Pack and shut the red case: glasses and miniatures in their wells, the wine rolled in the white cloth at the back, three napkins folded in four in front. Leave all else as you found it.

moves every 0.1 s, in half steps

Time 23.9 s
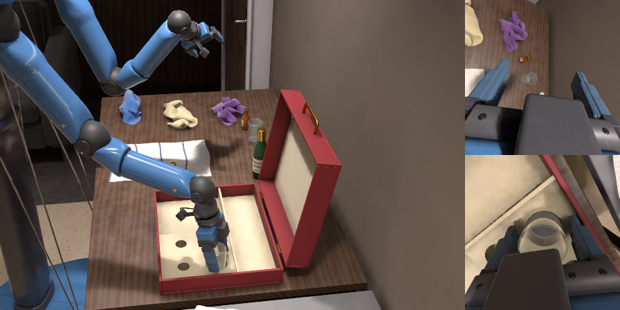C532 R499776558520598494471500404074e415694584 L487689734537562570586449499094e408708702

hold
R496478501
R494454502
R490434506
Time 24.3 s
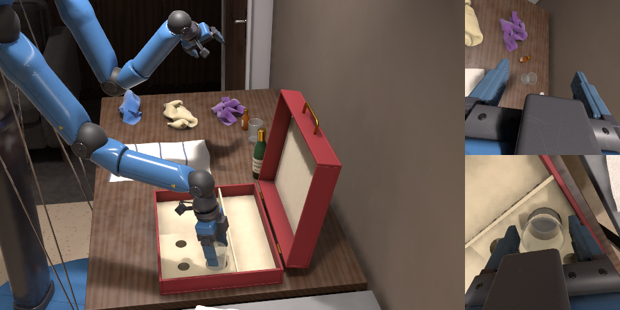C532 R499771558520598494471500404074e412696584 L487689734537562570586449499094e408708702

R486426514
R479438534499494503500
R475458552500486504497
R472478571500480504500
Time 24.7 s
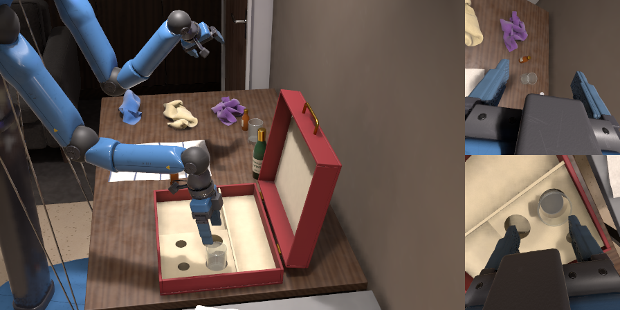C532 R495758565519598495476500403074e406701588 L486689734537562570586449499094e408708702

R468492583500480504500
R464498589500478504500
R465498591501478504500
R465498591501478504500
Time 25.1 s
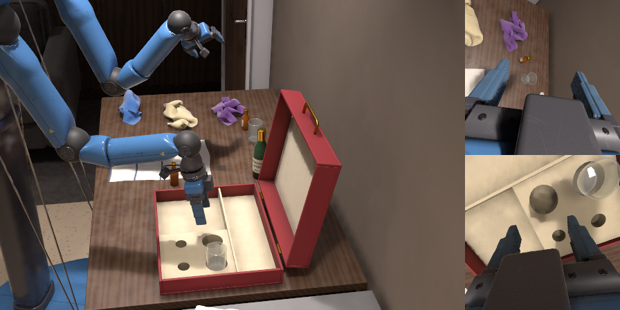C532 R486757587517599498494499400071e398706596 L487689734537562570586449499094e408708702

R464498589500478504496
R466498588500478504500
R466498588500478504500
R464500589500478506500
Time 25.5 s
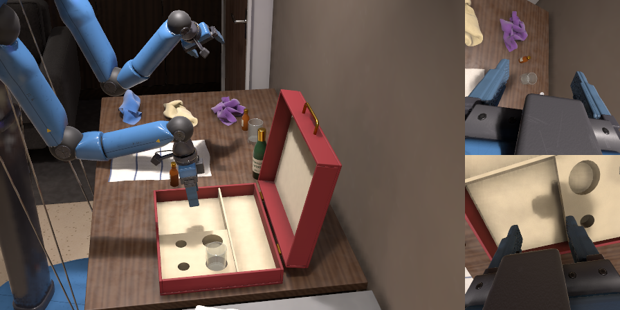C532 R479756606514599499511498401067e392709602 L487689734537562570586449499094e408708702

R466498588501480504497
R466498588501480504500
R466498588501478504500
R466498588500478504500
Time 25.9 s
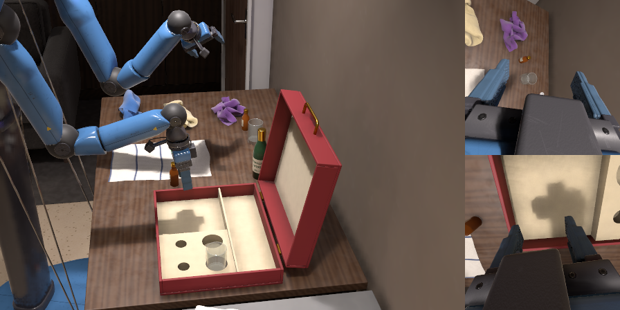C532 R471756626511599502527498404064e388710606 L487689734537562570586449499094e408708702

R466498588500478504497
R466496588501478504500
R466498588501478504500
R468502590500480504500
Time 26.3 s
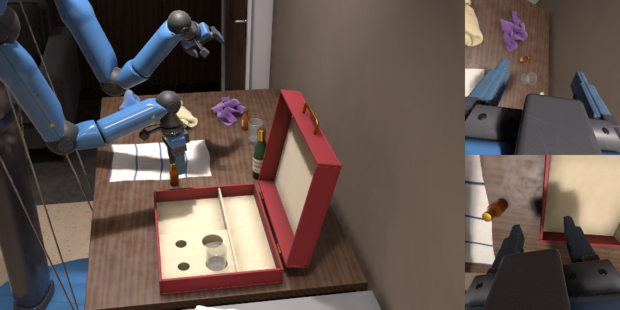C532 R463756646508600503543499409061e386710611 L487689734537562570586449499094e408708702

R470506589500480504495
R476516587500482504500
R483524584501484504500
R489522566501488502500
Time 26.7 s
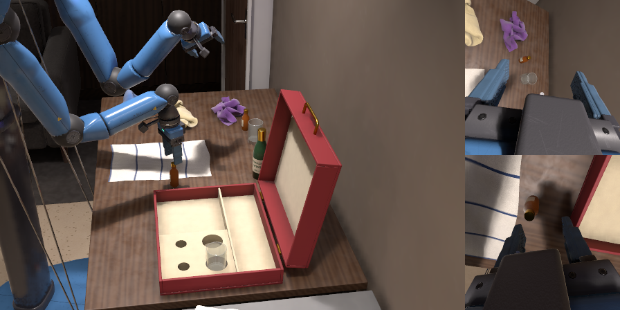C532 R459760665505600503554500416056e389708619 L486689734537562570586449499094e408708702

R493516543501492502500
R495508521
R498502507
hold
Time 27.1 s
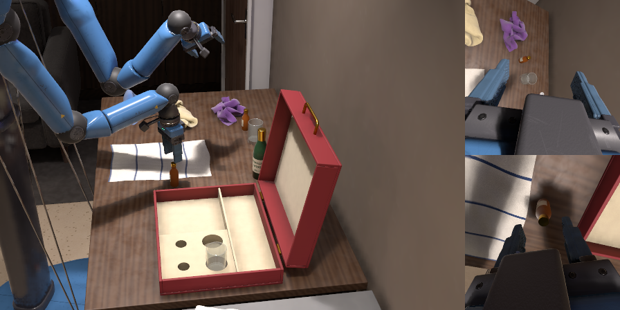C532 R458761669504600503556500417056e390707621 L487689734537562570586449499094e408708702

hold
R502512499500500500497
R503528501500500500495
R503542501
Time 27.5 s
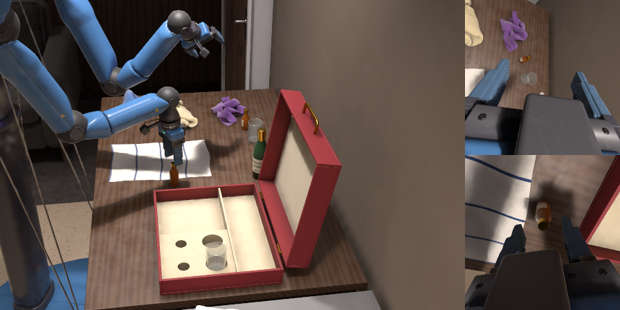C532 R458766669504600503556500417051e390707621 L487689734537562570586449499094e408708702

R503550501
R503554501499500498497
R503552501499500498495
R500542500
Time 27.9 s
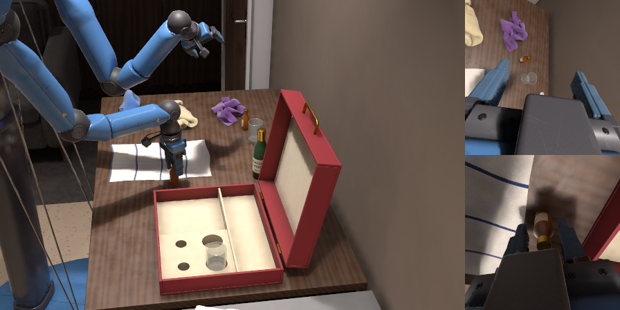C532 R459777669504600502556500417046e391706622 L487689734537562570586449499094e408708702

R500528500
R500514500
hold
hold
hold
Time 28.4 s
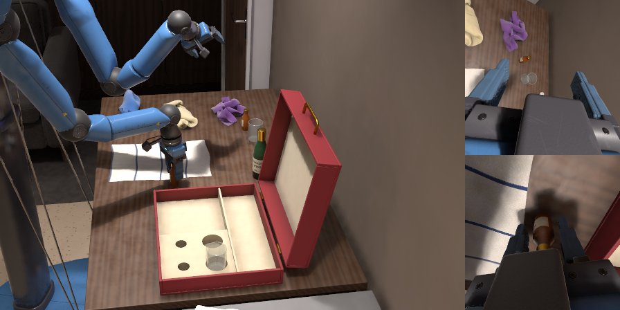C532 R459780669505600503556500417046e392706623 L487689734537562570586449499094e408708702

R497500499500500500495
hold
hold
R500498500500500500495
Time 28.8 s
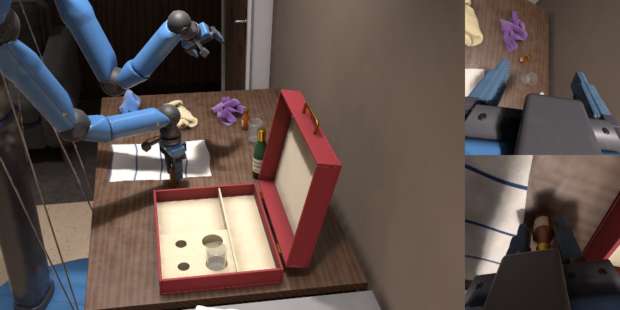C532 R459780669505600503556500417041e392706623 L487689734537562570586449499094e408708702

hold
R500500500500500500495
hold
R500500500500500500495
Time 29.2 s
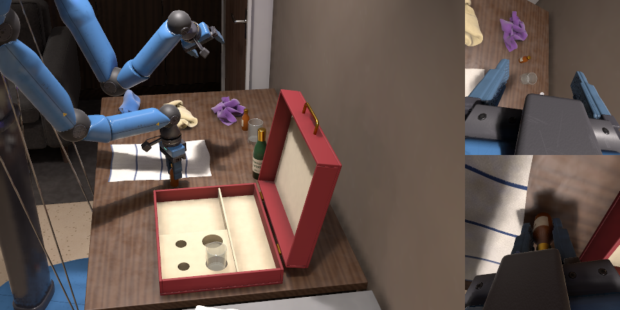C532 R459780669505600503556500417029e392706623 L487689734537562570586449499094e408708702

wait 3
R500498500500500500495
hold
hold
R500478500
R500454496
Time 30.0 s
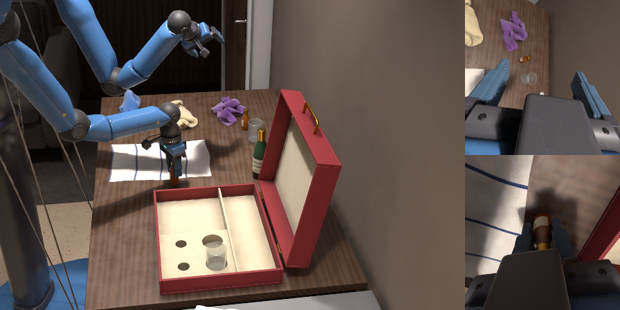C532 R459777669505600503556500417029e392706622 L487689734537562570586449499094e408708702

R502436482500504500500
R504428466500508500500
R506434450501514502500
R508450437501516502500
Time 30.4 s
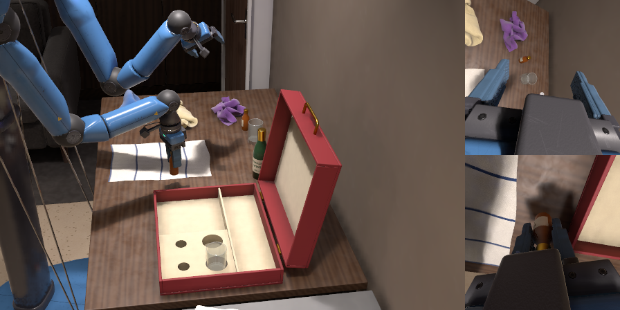C532 R460763660505600503549501413029e389708618 L486689734537562570586449499094e408708702

R511472423500520500500
R512490414498522501500
R512496409498524501500
R514498409499524498500
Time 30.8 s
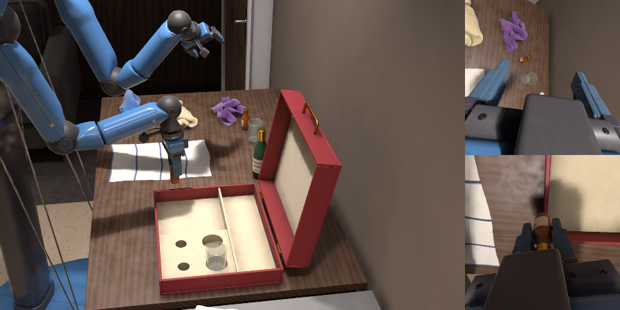C532 R462760644505600502536500407029e386710612 L487689734537562570586449499094e408708702

R514500409500522500500
R514500409498522501500
R514498409498524501500
R511500408500524500500
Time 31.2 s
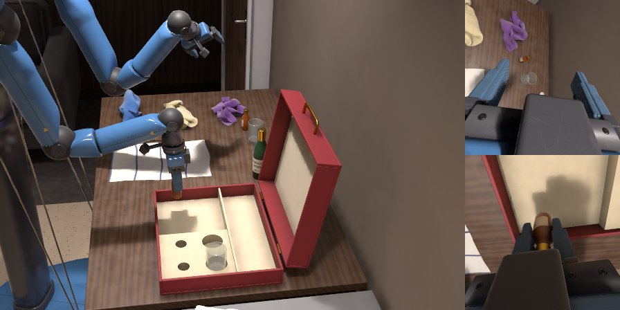C532 R466760621505600502517501401029e385711606 L487689734537562570586449499094e408708702

R511500408500522500500
R514500409497522499500
R514498409497524499500
R514498409498524501500
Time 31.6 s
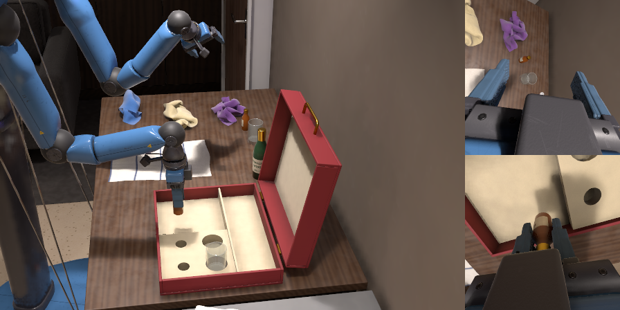C532 R468760603505600500502500400029e386711601 L487689734537562570586449499094e408708702

R514500409500522500500
R514500409500522500500
R511498408498524501500
R511498408497524499500
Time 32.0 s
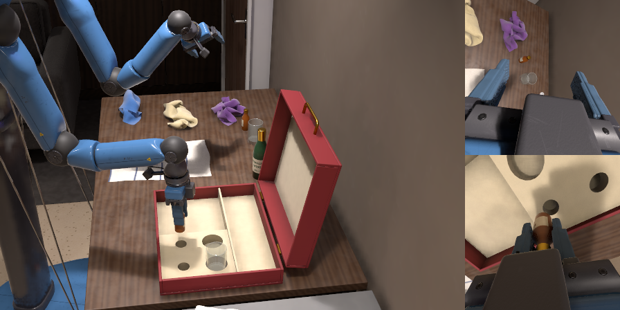C532 R472760580505600499481500402029e390709596 L487689734537562570586449499094e408708702

R514500409499522498500
R513502411500522500500
R512510416498520501500
R512522425498516501500
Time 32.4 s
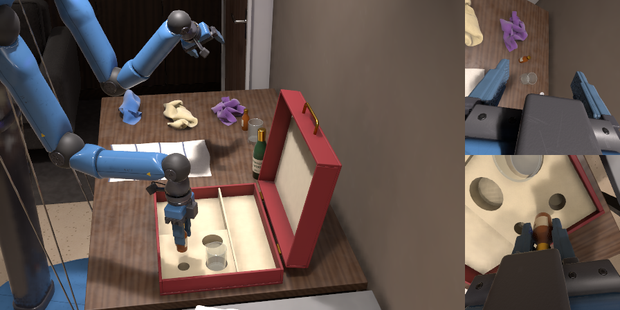C532 R474763561504600499466500406029e395707589 L487689734537562570586449499094e408708702

R509528447
R507528469
R503516486499500498500
R499504498
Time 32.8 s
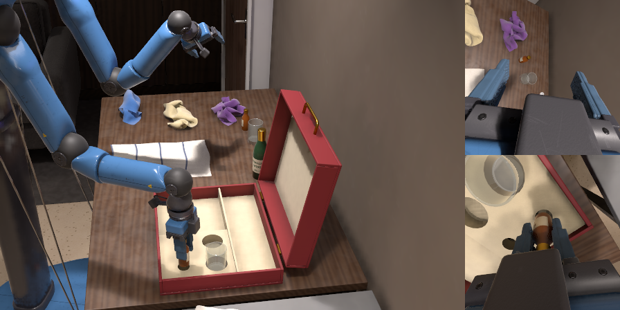C532 R476767555505600498464500407029e399704585 L487689733537562570586449499094e408708702

hold
hold
R500502500
R499506498
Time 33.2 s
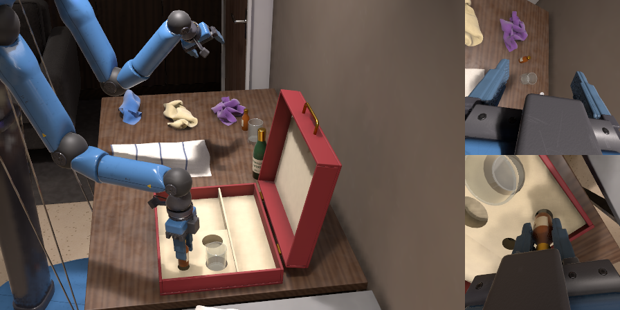C532 R476768555505600498464500407029e398705585 L487689734537562570586449499094e408708702

R499508498
R498508501
R498508501
R498508501
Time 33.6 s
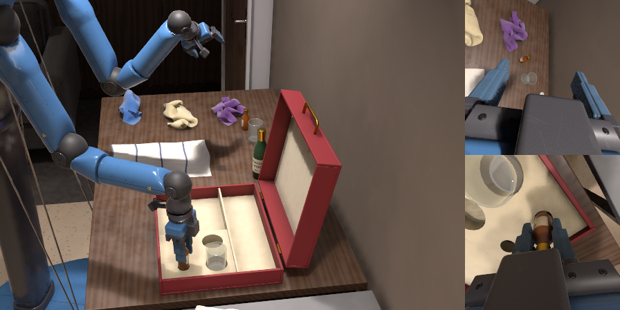C532 R475770555505600498464500407029e398705585 L487689734537562570586449499094e408708702

R500508500
R500506500
R500504500
hold
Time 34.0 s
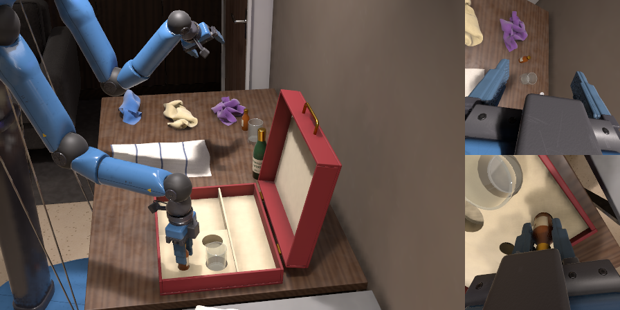C532 R476771555505600498464500407029e399705585 L487689734537562570586449499094e408708702

hold
hold
R500504500
R500510500
R500512500
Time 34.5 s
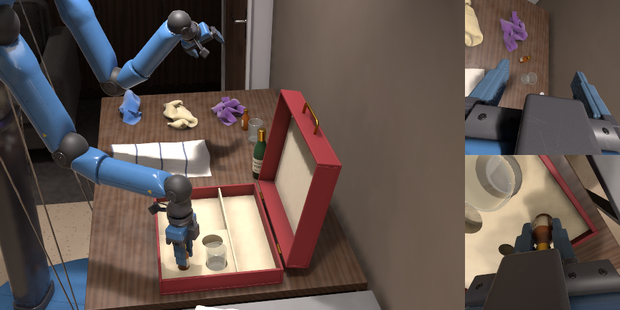C532 R476773555505600498464500407029e399704585 L487689734537562570586449499094e408708702

R500512500
R498512501
R498510501
R500512500
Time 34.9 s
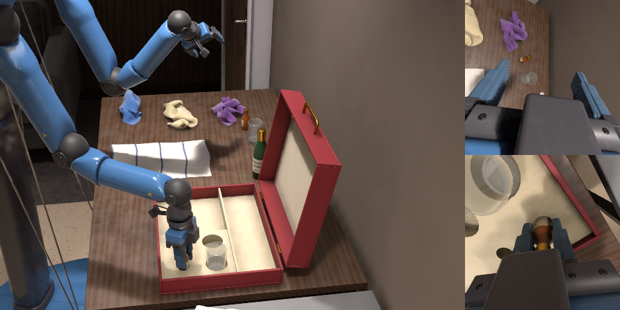C532 R475776555505600498464500407029e399704585 L487689734537562570586449499094e408708702

R500512500
hold
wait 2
R500500500500500500517
hold
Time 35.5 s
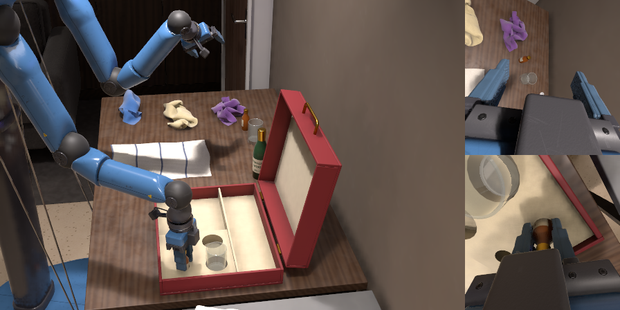C532 R476777555505600498464500407029e399704585 L487689734537562570586449499094e408708702

hold
hold
hold
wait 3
R498482501 L507504502501506504500
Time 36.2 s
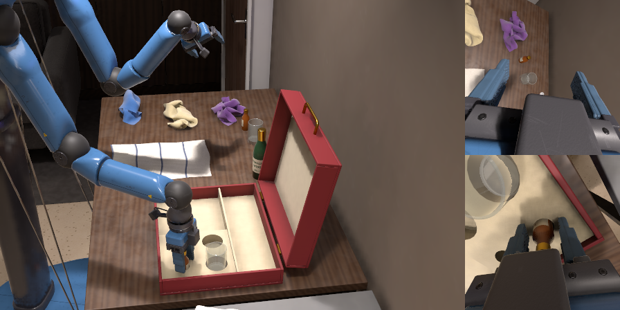C532 R476777555505600498464500407046e400704585 L487689734537562570586449499094e408708702

R498464501 L514510503500514506500
R498448501 L522516507500522511500
R496436500 L526520507501528513497
R493432492 L528522506501530514500
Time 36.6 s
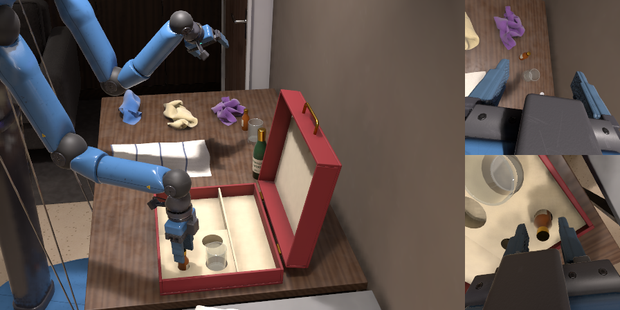C532 R475767555505600498464500407046e398705585 L491692735542564564589456485094e407708704

R490436487499502498504 L528522506501530514496
R489440478495506491500 L528522506501530514500
R487440473492510486508 L528520506501530514500
R484442465493512483500 L528520506501530513500
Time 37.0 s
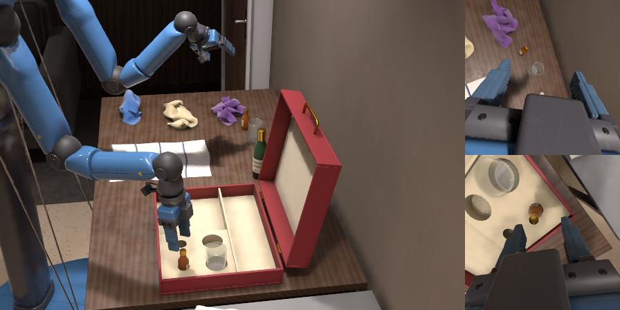C532 R473754551510599495461499408054e394707585 L497697736547568556588466467090e408708706

R483444462492512484504 L526520507502530512500
R480446460492510484500 L526522505501528514500
R481446458491510482503 L527522504501528514496
R483446457492512484500 L528522506501530514500
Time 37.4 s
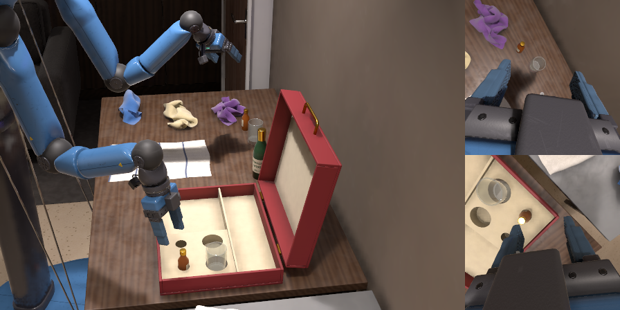C532 R469740542524596487453500412061e388709585 L504703737551574544580476445090e410708709

R485446456492512486500 L526522507501530514495
R484446455491510488500 L526522505501530514500
R484446455492510490503 L526522505501530514500
R486446454492510490500 L526522505501530513500
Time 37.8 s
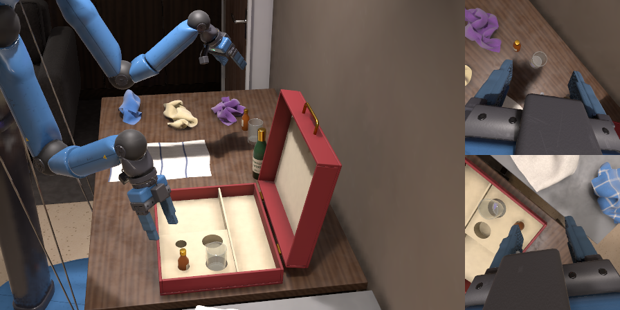C532 R465728532532593479445500416064e387709583 L510708739552579533568486428085e414706712

R486446454492510490500 L526522505501528513500
R486444454491510488500 L524522506501528514497
R488444453491510488503 L524520508501530514500
R486446454492510490500 L524522508501530514500
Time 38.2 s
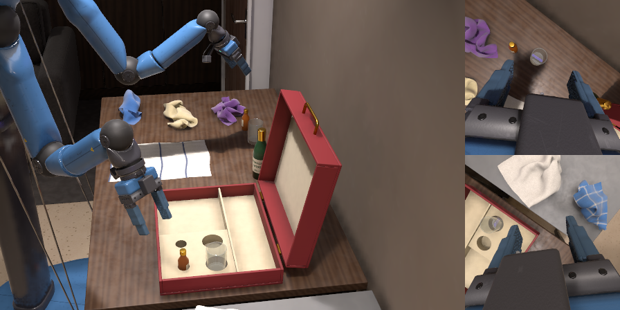C532 R463718523537589472440499420067e387708579 L515712740549584524554492416082e418703715

R486446454492510490500 L526522507501530514500
R486444454491510488500 L526522505501530514500
R487448456492508490503 L522520507501528513500
R489458466493506492500 L517514504502522510497
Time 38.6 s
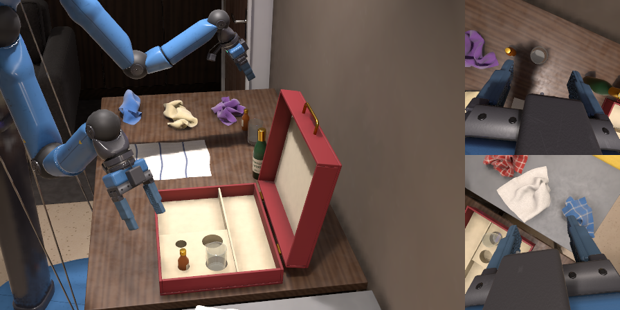C532 R460704511542583463434500425070e389706574 L521718741543589513531498405082e425699718

R491470476495506493500 L511510502500514506497
R496484489 L505506502500506504497
R499494496 L501500502500502500497
hold
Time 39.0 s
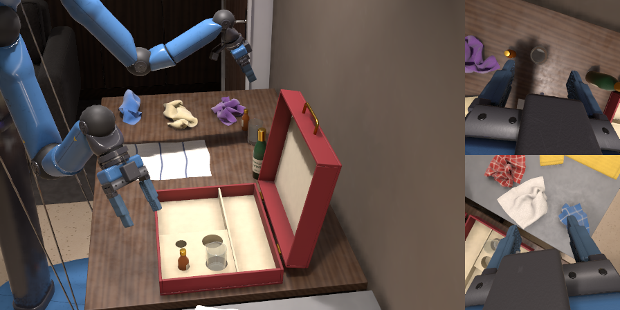C532 R459700508543581460432500427070e389705573 L523719742541591510525500403079e427697719

hold
R500500500
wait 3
R500506500e500508500 L500506500e502506499
R500518500e500520500 L500518500e502518499
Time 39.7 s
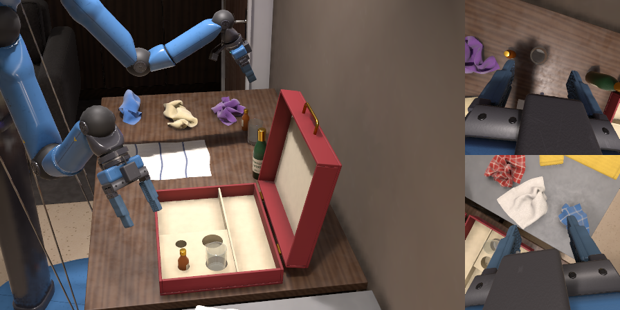C532 R459701508543581460432500427070e389706573 L523720742542590510524499403079e427698719

R498532501e500534500 L500532500e502532499
R500544500e498542501 L500542500e500540500
R500552500e495546504 L500552500e497544499
R500550500e495544504 L500550500e497544499
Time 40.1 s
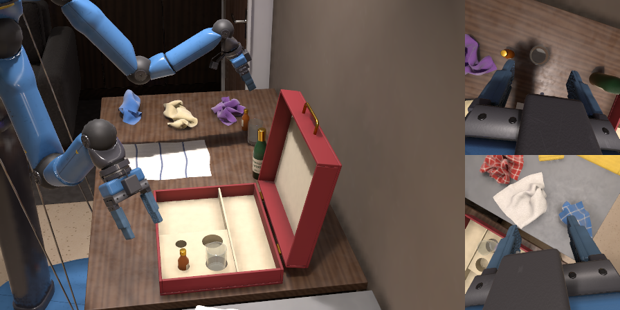C532 R459709508543581460432500427070e389714573 L523727742542590510524499403079e426706719

R500542500e498542501 L498542501e500542500
R498538501e500540500 L498538501e500540500
R498538501e500540500 L500538500e500540500
R500540500e500540500 L500540500e502540499
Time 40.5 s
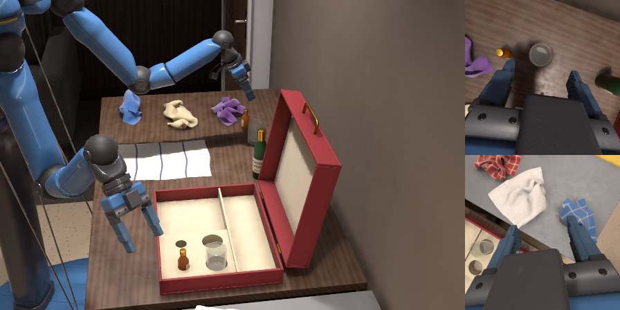C532 R458720508543581460432500427070e388723574 L523739742542590510524499403079e426716719

R500542500e500540500 L500540500e500540500
R500538500e500540500 L500538500e502540499
R500538500e500540500 L500540500e502540499
R500538500e502540499 L500538500e502540499
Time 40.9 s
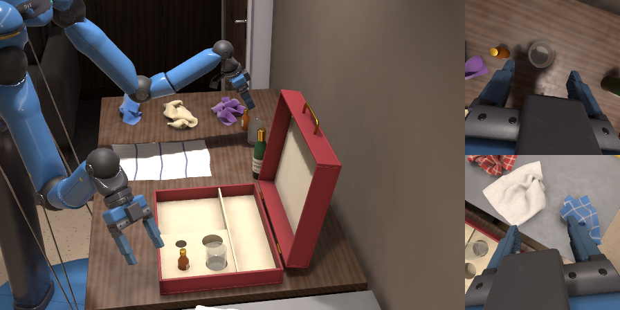C532 R459728508543581460432500427070e388732574 L523746742542590510524499403079e426724719

R498538501e502540499 L498536501e502540499
R498530501e505538496 L498530501e504538500
R500518500e507526495 L500518500e504528500
hold
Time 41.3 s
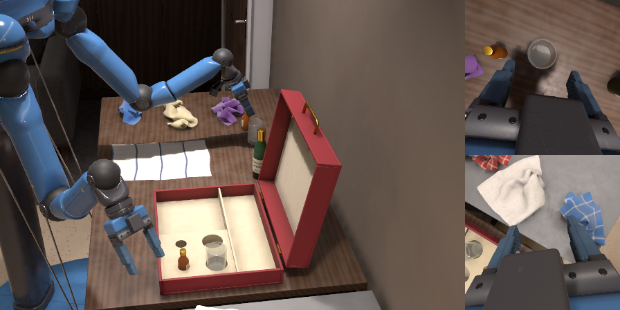C532 R459735508543581460432500427070e389740573 L523754742542590510524499403079e427732719

hold
hold
hold
hold
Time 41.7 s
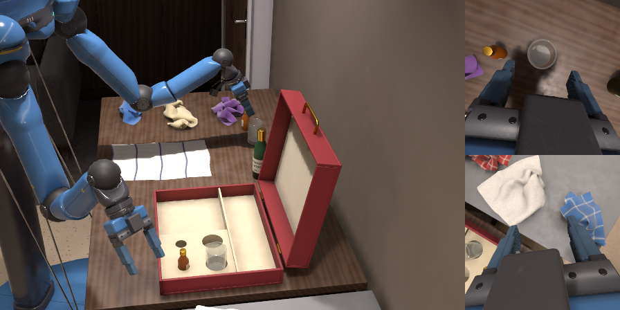C532 R459735508543581460432500427070e389740573 L523754742542590510524499403079e427732719

L505514502501500502500
L512528504500502504500
L517540504498502507500
L520548507498502507500
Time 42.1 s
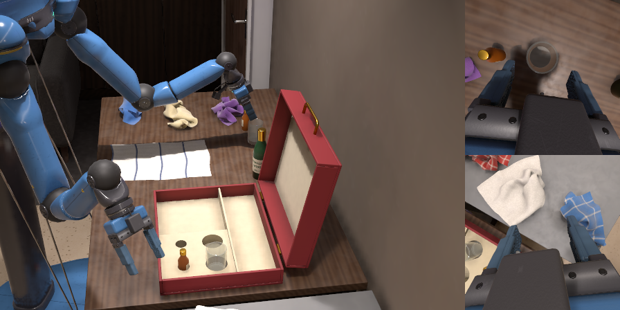C532 R459735508543581460432500427070e389740573 L525760742539592509524500403079e429731720

L522552507500502504500
L519552505501502502497
L517554504
L517552504500500500500
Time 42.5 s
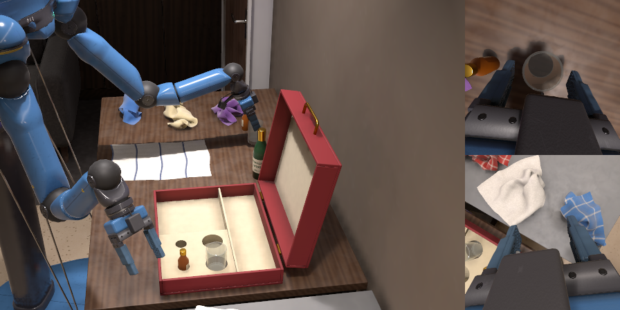C532 R459735508543581460432500427070e389740573 L530772744536593509522500403079e431729720

L512542504
L507528502
L504514500
hold
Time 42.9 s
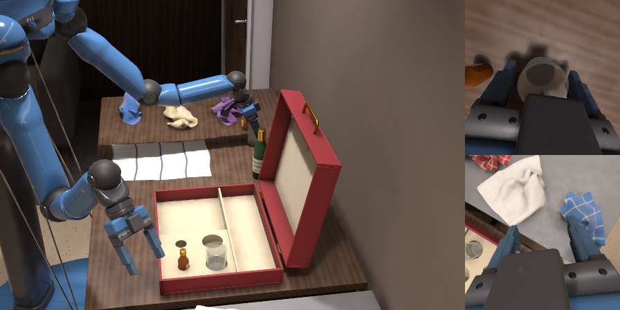C532 R459735508543581460432500427070e389740573 L532778744536593509522500403076e433728721

hold
hold
L498500501500500500495
hold
hold
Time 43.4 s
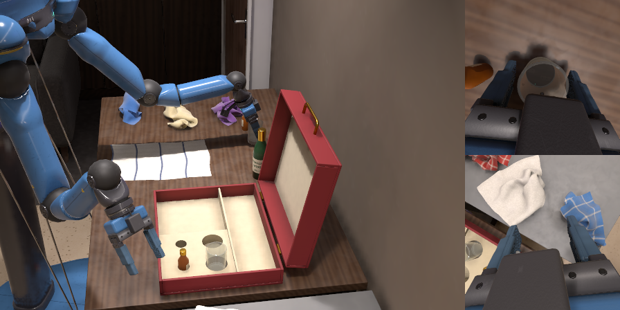C532 R459735508543581460432500427070e389740573 L532778744536593509522500403071e433728721

hold
L500500500500500500495
hold
L500498500500500500495
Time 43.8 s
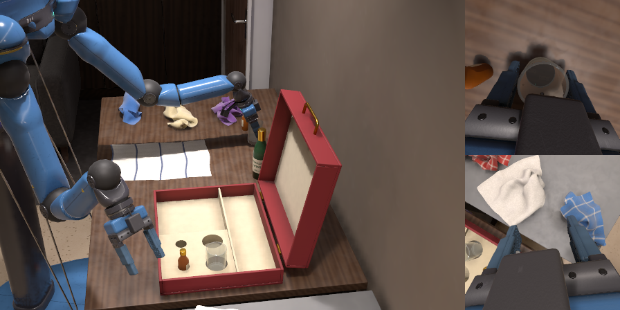C532 R459735508543581460432500427070e389740573 L532779744536593509522500403061e433728721

hold
L500498500500500500495
hold
hold
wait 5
